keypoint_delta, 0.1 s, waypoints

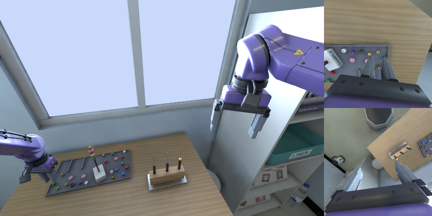R 202 250 301, 0 100 0, -97 0 25, 94. L -519 607 375, 0 100 -1, -100 0 -4, 23. Base. Camera 699, 0 51 86, 100 0 0

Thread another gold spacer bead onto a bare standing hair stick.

R500500500501500500501500500 L501542499499501501499501501 B500500500
